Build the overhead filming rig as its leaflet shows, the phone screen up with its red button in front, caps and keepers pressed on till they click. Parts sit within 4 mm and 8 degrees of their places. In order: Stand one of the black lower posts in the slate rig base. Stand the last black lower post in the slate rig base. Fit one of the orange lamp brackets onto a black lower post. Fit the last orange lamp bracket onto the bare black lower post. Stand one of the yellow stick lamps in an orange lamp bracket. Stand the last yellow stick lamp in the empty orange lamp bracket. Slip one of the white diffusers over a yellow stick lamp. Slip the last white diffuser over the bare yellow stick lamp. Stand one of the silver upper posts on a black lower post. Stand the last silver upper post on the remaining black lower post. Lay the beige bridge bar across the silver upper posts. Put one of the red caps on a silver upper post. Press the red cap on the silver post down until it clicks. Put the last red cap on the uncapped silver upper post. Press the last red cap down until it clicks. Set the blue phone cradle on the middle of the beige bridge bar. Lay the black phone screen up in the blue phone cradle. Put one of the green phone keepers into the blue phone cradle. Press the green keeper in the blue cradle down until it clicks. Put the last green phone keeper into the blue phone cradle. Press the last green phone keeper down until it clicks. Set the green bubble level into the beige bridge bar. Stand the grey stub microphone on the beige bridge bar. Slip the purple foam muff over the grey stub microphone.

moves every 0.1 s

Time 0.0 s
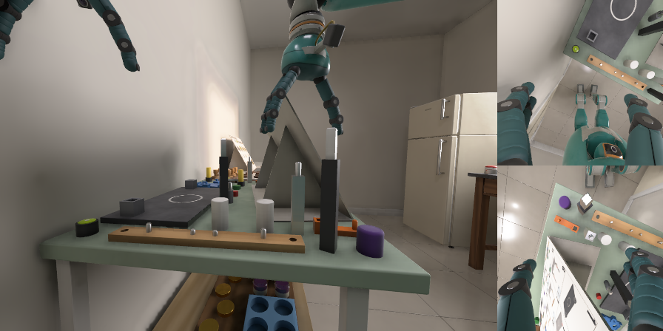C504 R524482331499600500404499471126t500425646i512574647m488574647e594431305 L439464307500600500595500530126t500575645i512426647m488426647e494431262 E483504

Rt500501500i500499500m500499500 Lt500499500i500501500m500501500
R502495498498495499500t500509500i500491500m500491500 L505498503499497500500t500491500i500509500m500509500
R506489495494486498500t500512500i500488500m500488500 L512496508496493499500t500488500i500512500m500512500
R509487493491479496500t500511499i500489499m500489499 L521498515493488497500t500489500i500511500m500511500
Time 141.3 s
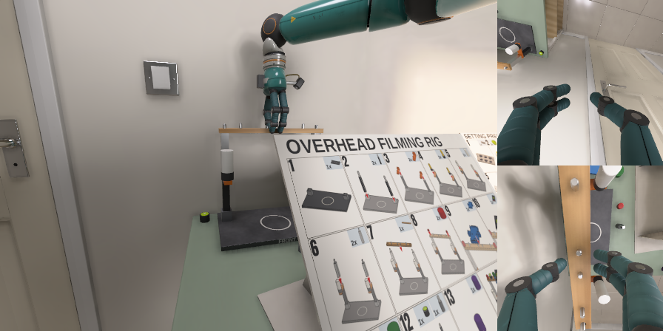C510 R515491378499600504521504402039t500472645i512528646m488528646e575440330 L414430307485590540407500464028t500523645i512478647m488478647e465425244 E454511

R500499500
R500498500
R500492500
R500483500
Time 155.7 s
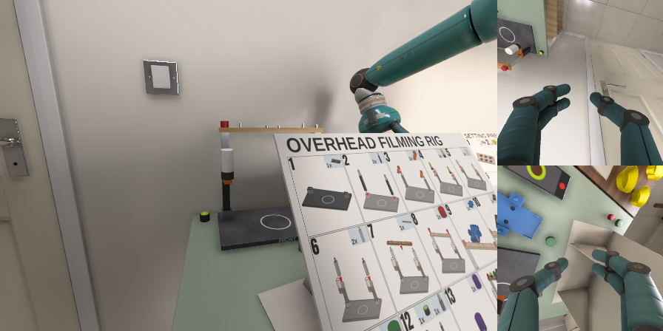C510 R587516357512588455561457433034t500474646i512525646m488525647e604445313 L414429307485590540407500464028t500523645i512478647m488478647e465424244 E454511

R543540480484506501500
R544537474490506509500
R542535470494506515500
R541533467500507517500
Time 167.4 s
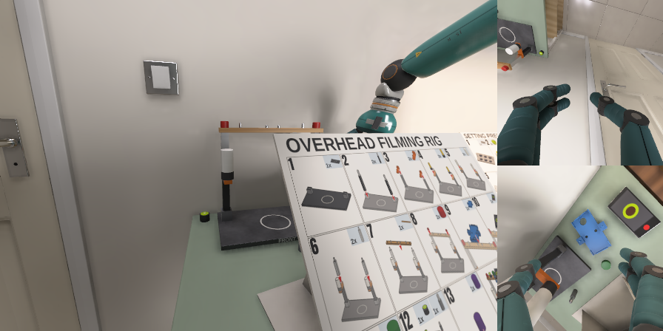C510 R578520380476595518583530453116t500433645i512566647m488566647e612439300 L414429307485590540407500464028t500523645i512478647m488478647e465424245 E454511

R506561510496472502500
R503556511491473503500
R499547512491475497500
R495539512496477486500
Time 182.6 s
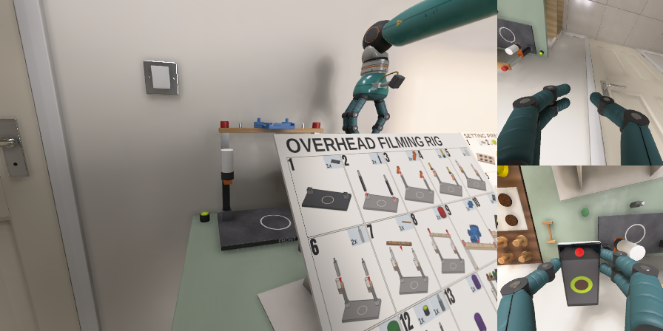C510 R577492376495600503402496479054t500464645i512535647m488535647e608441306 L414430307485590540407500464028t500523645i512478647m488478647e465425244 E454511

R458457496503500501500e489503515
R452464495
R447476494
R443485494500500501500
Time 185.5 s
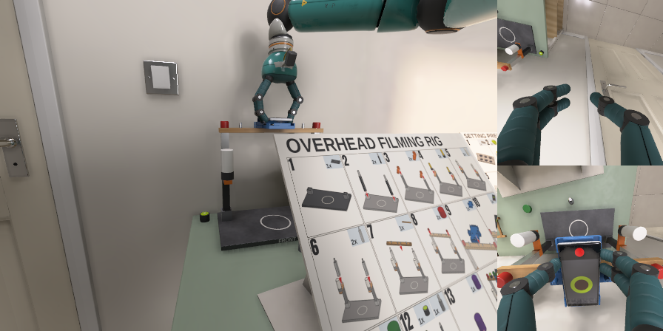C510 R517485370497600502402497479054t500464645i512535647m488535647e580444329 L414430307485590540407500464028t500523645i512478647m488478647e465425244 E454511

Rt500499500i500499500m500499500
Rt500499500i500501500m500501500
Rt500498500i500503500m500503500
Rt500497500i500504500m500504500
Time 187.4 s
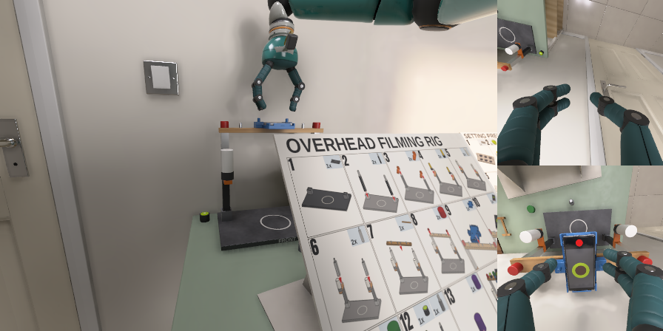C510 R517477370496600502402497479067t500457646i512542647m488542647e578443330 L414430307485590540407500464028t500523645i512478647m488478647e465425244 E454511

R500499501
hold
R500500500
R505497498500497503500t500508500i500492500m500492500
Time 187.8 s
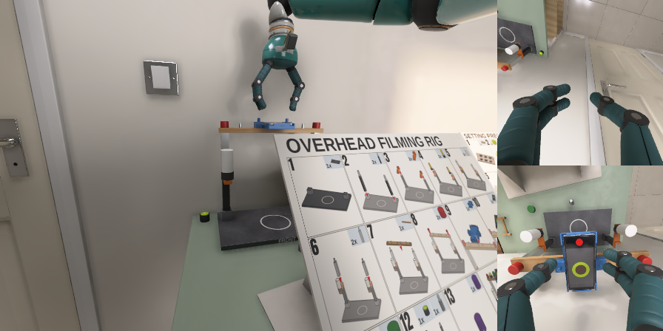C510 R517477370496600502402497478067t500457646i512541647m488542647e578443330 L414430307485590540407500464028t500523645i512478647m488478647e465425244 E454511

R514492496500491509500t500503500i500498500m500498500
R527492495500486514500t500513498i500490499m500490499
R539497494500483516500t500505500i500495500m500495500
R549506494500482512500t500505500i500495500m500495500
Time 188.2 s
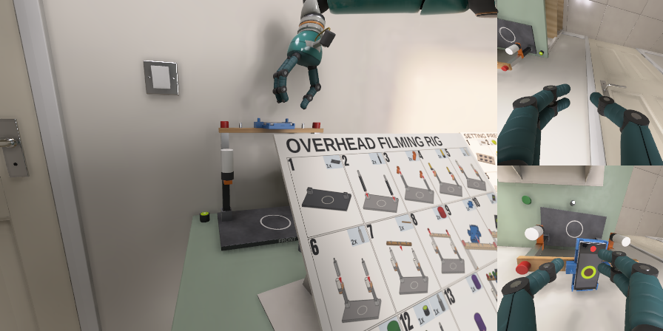C510 R530475368477597499412478458049t500467645i512533646m488533646e593442322 L414429307485590540407500464028t500523645i512478647m488478647e465425244 E454511

R555514495499484506500t500502500
R557520497498486500500t500514497i500490498m500490498
R556525499497488495500t500501500i500498500m500498500
R555529500496490491500t500505499i500495499m500494499e511502489
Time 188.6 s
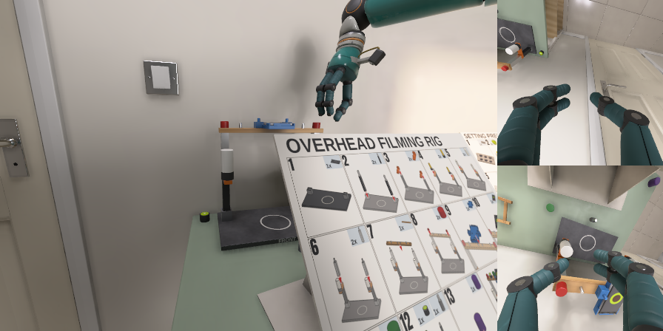C510 R554484366479597492421478442037t500474644i512528646m488528646e605441310 L414430307485590540407500464028t500523645i512478647m488478647e465425244 E454511

R554531501495490489500t500494502i500503501m500502501e506503495
R552532502494489488500i500502501m500502501e502502499
R551535502493488488500
R549537501491486489500t500498500
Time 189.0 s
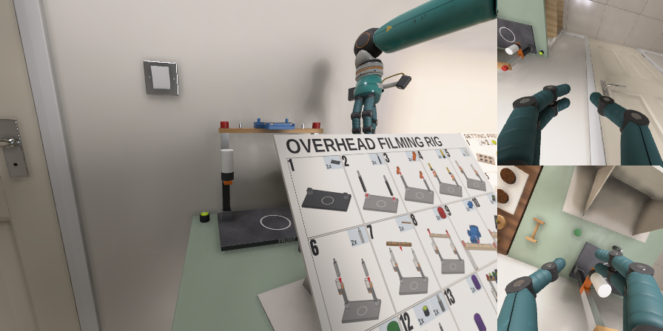C510 R577499367498598481429485431043t500470646i512530647m488529647e607442309 L414430307485590540407500464028t500523645i512478647m488478647e465425244 E454511

R549539500490485491500
R547540498489483494500
R546542495488482497500
R545542489488481501500
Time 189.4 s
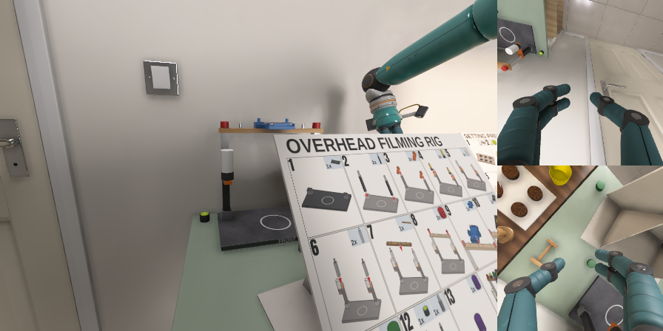C510 R598517365511593465447476419044t500469645i512530647m488529647e603444313 L414430307485590540407500464028t500523645i512478647m488478647e465425244 E454511

R543541481487481506500
R540538473488482513500
R538535465490484518500
R534531457492486522500
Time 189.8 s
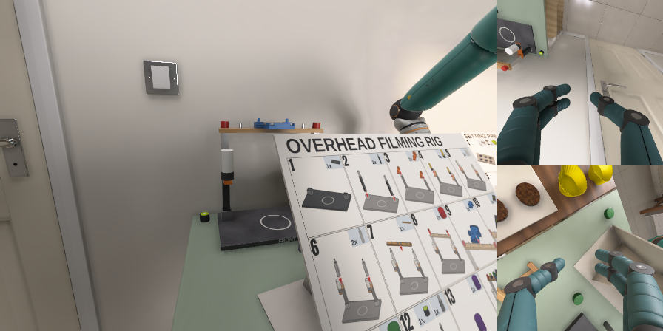C510 R614533352503588452476454414044t500469645i512530647m488529647e602446315 L414430307485590540407500464028t500523645i512478647m488478647e465425244 E454511

R530527451495488523500
R525524448499492522500
R521522445504495518500
R517519446509499511500e511480477
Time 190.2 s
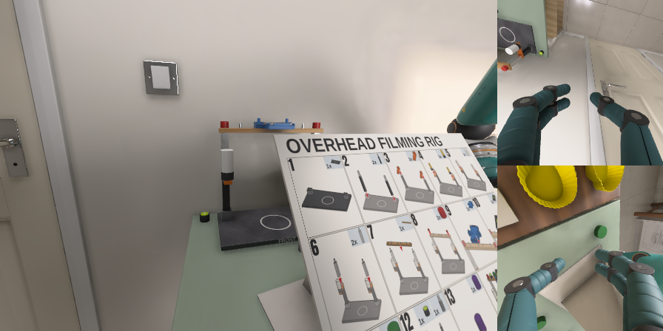C510 R624544330483587453500452412044t500469645i512530647m488529647e606444310 L414430307485590540407500464028t500523645i512478647m488478647e465425244 E454511

R512515449514504502500
R507513454519509493500
R501511461524513486500
R497510470524514484500
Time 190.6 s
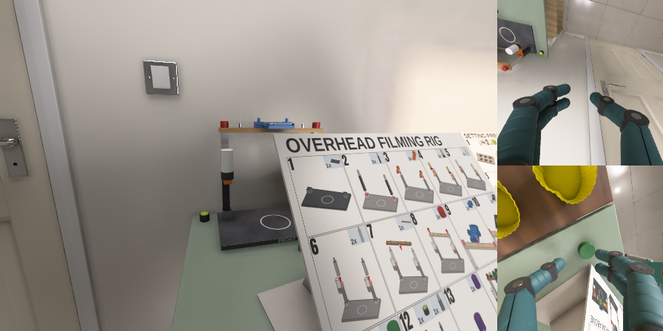C510 R627550312490598483481481404044t500469645i512530647m488530647e611430294 L414429307485590540407500464028t500523645i512478647m488478647e465424244 E454511

R495511480520513487500e493479485
R496509489514509491500e494490498
R499504496506504495500e498496500
Re500499499
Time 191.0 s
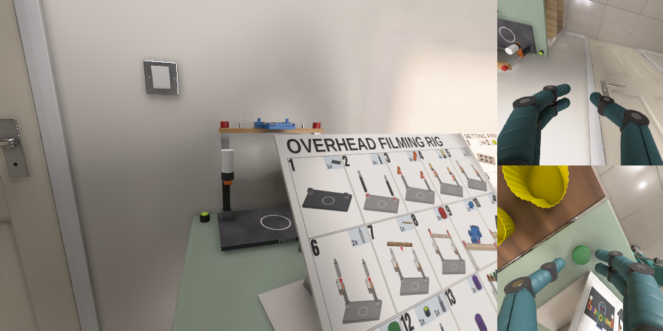C510 R627553308500600500470500405044t500469645i512530647m488530647e609424290 L414430307484590540407500464028t500523645i512478647m488478647e465425244 E454511

hold
hold
R500507500
R501513500
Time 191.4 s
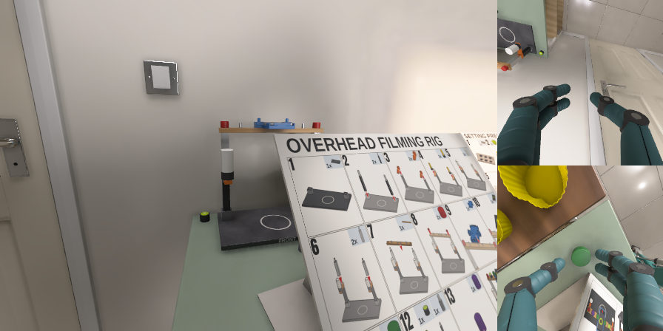C510 R627555308500600499470499405044t500469645i512530647m488530647e609425290 L414429307485590540407500464028t500523645i512478647m488478647e465425244 E454511

R501514500500500501500
R501510500
R500506500
hold
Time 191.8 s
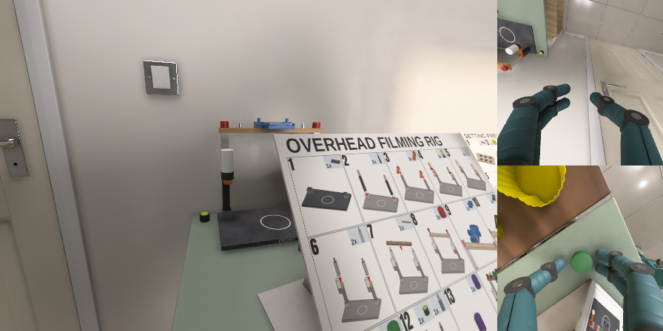C510 R627558308499600500470500405044t500469645i512530647m488530647e611428292 L414429307485590540407500464028t500523645i512478647m488478647e465425245 E454511

hold
hold
Rt500504500i500496500m500496500
Rt500512500i500488500m500489500
hold
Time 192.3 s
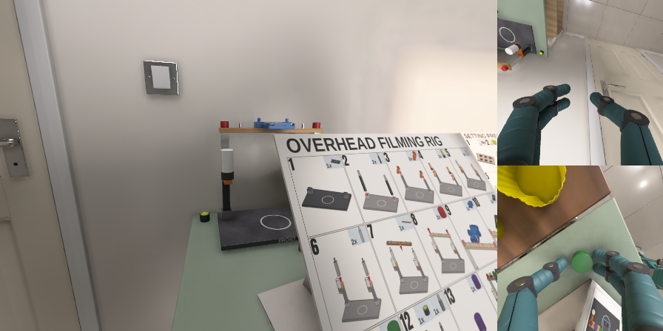C510 R627558308500600500470500405032t500475645i512523647m488524647e611428292 L414430307485590540407500464028t500523645i512478647m488478647e465425245 E454511

Rt500505499i500496499m500495499
Rt500510497i500492498m500491498
Rt500514495i500489496m500489496
R500499500i500490497m500490497
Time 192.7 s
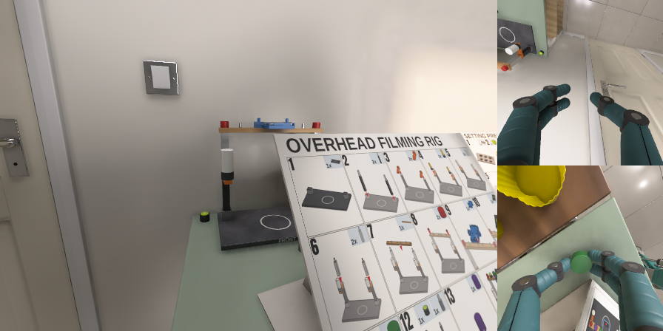C510 R627558308499600500470500405023t500480645i512518646m488520646e611429292 L414430307485590540407500464028t500523645i512478647m488478647e465425244 E454511

R500491503498498502500m500489497
R501483508495495505500
R503478520490490512500e499501503
R502477533485485518500
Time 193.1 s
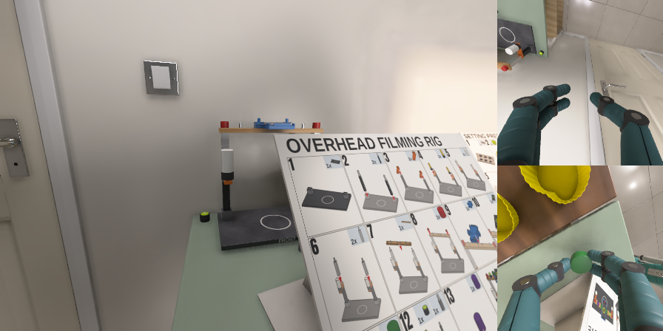C510 R627551314488599489481486403022t500480645i512518646m488520646e611427291 L414429307485590540407500464028t500523645i512478647m488478647e465425245 E454511

R497477545484483521500
R493477551485484521500e493534542
R484479555489488517500e486534544
R476481555492491511500
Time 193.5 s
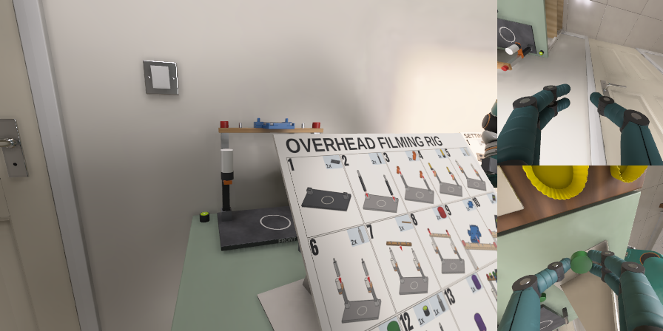C510 R622540335467588466509467406022t500480645i512518646m488520646e608440306 L414430307485590540407500464028t500523645i512478647m488478647e465424244 E454511

R470481552494493504500
R466480550495495499500
R461478544496496493500
R457475539496496489500
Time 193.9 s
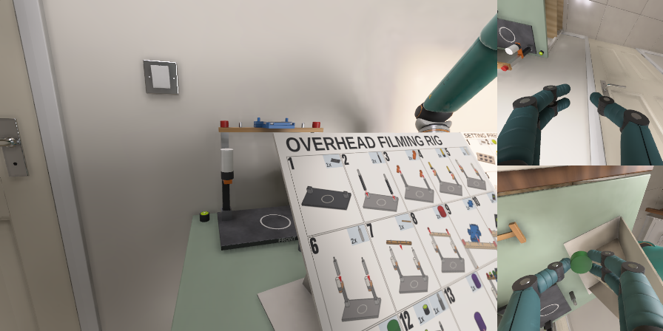C510 R606530355474586457514459410022t500480645i512518646m488520646e602447315 L414429307484590540407500464028t500523645i512478647m488478647e465424244 E454511

R454470530497495486500
R452465523498494485500
R453460515502494488500
R455458510506495492500
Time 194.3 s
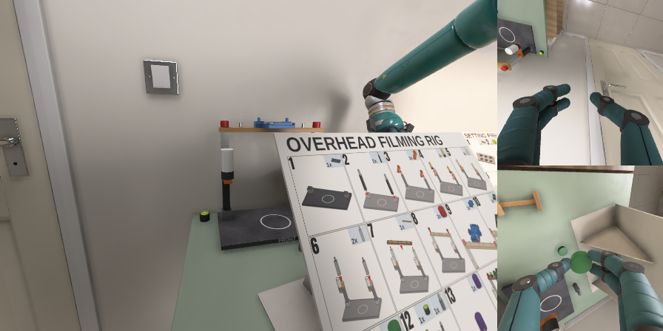C510 R587515363495590456513457411022t500480645i512518646m488520646e600445317 L414429307485590540407500464028t500523645i512478647m488478647e465424244 E454511

R457455506511497497500
R459453505515499503500
R460453505518500508500e515491481
R460454506521500511500
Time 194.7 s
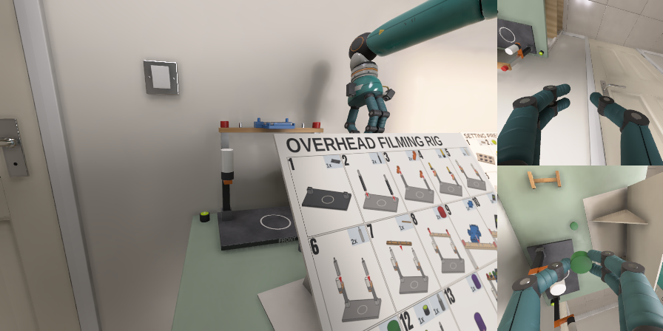C510 R569495366491597479517480403022t500480645i512518646m488520646e604441311 L414429307485590540407500464028t500523645i512478647m488478647e465425244 E454511

R459456507522500512500
R457459508521500512500
R452465512518500508500
R449474515513499502500
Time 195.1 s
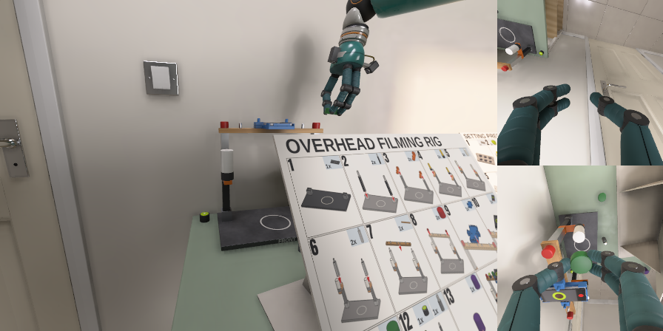C510 R550478371478597507517511402022t500480645i512518646m488520646e607439308 L414430307485590540407500464028t500523645i512478647m488478647e465425245 E454511

R449485517507499496500
R453493517502499492500
R460500516498499490500
R467504513496499489500e454508532
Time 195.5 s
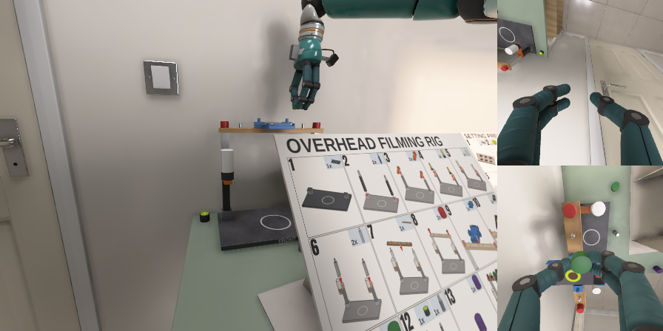C510 R531476377490599508520510403022t500480645i512518646m488520646e591443323 L414430307484590540407500464028t500523645i512478647m488478647e465425244 E454511

R476507510497499491500
R484507507498499493500
R493506503
R497503501
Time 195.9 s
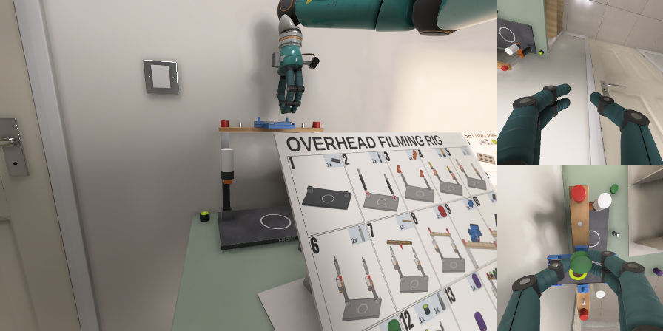C510 R525478380498600505522505403022t500480645i512518646m488520646e579444330 L414429307485590540407500464028t500523645i512478647m488478647e465424244 E454511

R500501500
hold
hold
R501502500498500501500
R502504500496500503500
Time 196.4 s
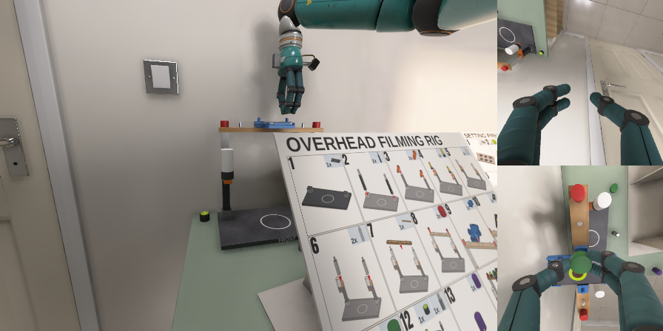C510 R525478380497600503522504402022t500480645i512518646m488520646e579444330 L414429307485590540407500464028t500523645i512478647m488478647e465424245 E454511

R502505501495500504500
R501504501495500504500
R500504500496500503500
R500505500
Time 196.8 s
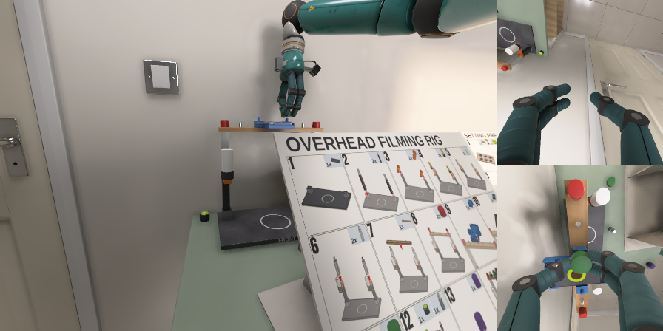C510 R525480380492600497522499402022t500480645i512518646m488520646e579445330 L414429307485590540407500464028t500523645i512478647m488478647e465424244 E454511

R501506500
R501506500
R500505500
R500505500
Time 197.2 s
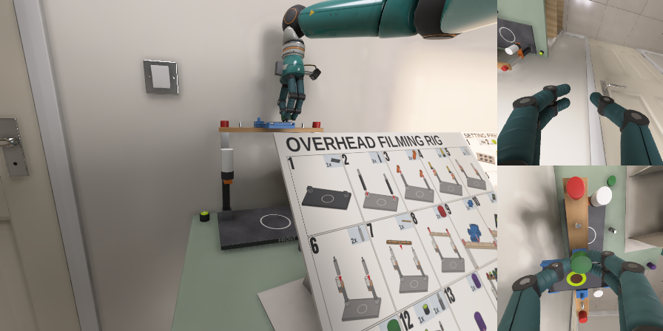C510 R526483380492600497522499402022t500480645i512518646m488520646e580446330 L414429307485590540407500464028t500523645i512478647m488478647e465424244 E454511

R500504500
Ri500492498m500488496
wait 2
Rt500506498i500496499m500493498
R500500500t500501500i500499500m500499500
Rt500499500i500501500m500501500
Rt500498500i500503500m500503500
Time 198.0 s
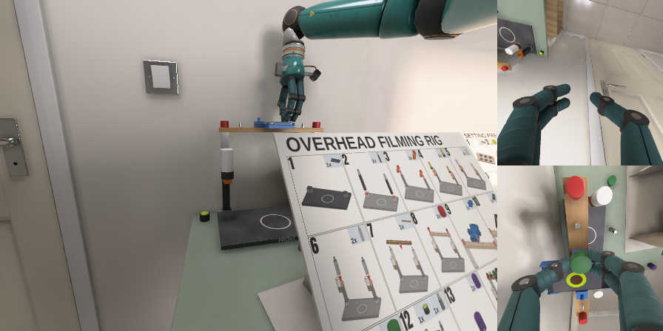C510 R526483380492600497522499402025t500478645i512520646m488521647e580446330 L414429307485590540407500464028t500523645i512478647m488478647e465424245 E454511

Rt500497500i500504500m500504500
Rt500493500i500508500m500507500
Rt500494500
hold
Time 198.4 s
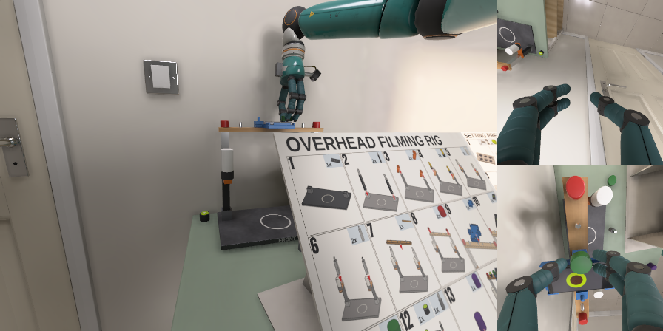C510 R526483380492600497522499402038t500472645i512527646m488528647e580446330 L414429307485590540407500464028t500523645i512478647m488478647e465424244 E454511

Rt500498501
Ri500501500
hold
R500499500
hold
R500498500
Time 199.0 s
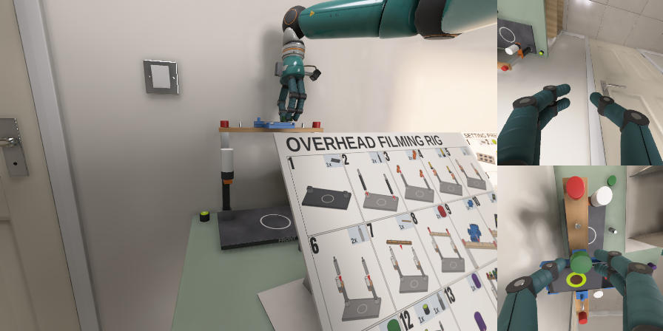C510 R526483380492600497522499402041t500470646i512528646m488529647e580446330 L414429307485590540407500464028t500523645i512478647m488478647e465424244 E454511

R500495500
R499487500
R500484495
R503489483
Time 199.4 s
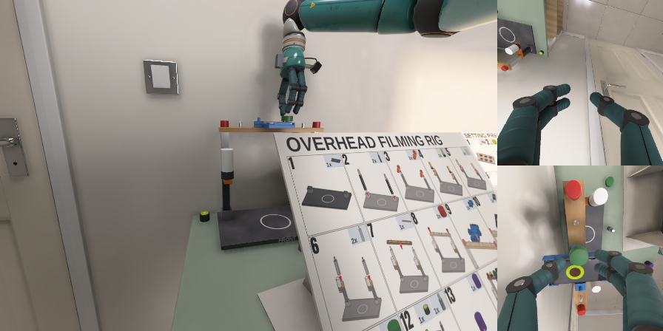C510 R526478378492600497522499402041t500470646i512528646m488529647e579445330 L414429307485590540407500464028t500523645i512478647m488478647e465424244 E454511

R505497478
R505503482
R502506490
R500507497
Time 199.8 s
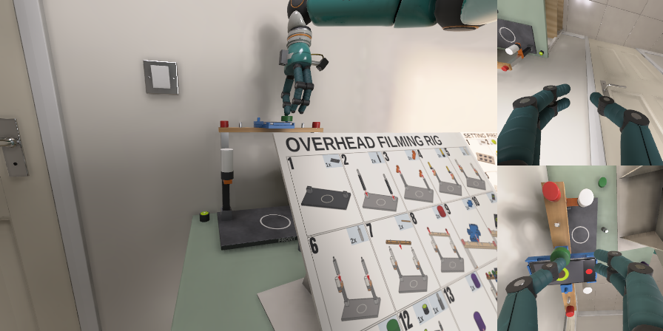C510 R527479372492600497522499402041t500471646i512528646m488529647e585444327 L414429307485590540407500464028t500523645i512478647m488478647e465424245 E454511

R500506500
R500507500
R500509501t500499500
R500510501
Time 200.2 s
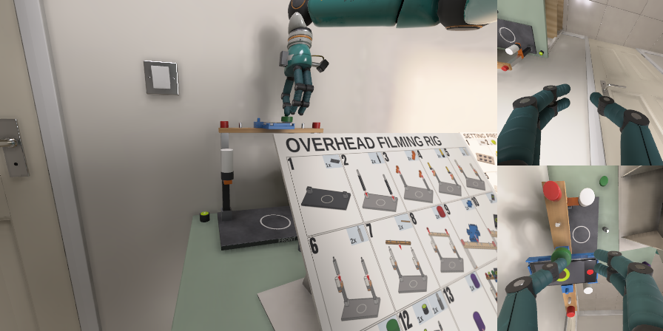C510 R527480372491600499522501402039t500472645i512528646m488529647e586444327 L414429307485590540407500464028t500523645i512478647m488478647e465425245 E454511

R501511501
Rt500497501
Rt500497502
hold
Rt500497503
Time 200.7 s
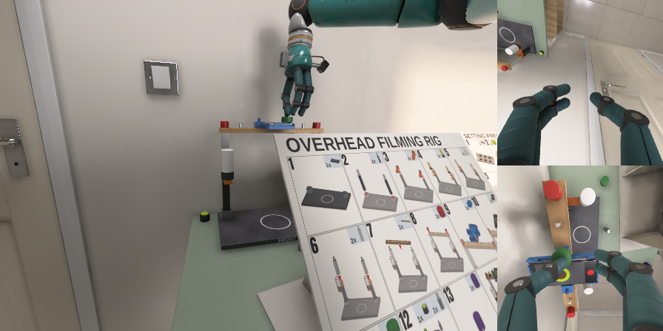C510 R527480372491600499522501402039t500472644i512528646m488529647e587444327 L414429307485590540407500464028t500523645i512478647m488478647e465425245 E454511

R500503500498500499500t500494503i500502500m500501500
R501491500499500500500
R506485497501500500500t500495501m500501500
R516487491502500501500t500500499
